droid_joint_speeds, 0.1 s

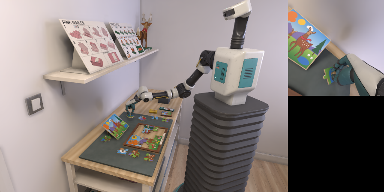R joints 5 34 82 12 -57 37, 453 -513 81, -1 0 -100, 82 -58 -1, 3, tips 16 37 125, 24 56 126, 6 55 126, -10 41 59, -22 40 54. Torso joints 431. Base. Camera 784 775 742, -31 -88 -36, -95 32 1

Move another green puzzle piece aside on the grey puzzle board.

[0.15, 0.36, -0.32, 1.45, 0.27, -1.89, 1.00, 0.000, 0.000, 0.000, 0.000, 0.000, 0.000, 0.000, 0.000, 0.000, 0.000, 0.000, 0.000, 0.000, 0.000, 0.000, 0.000, 0.000, 0.000, 0.00]
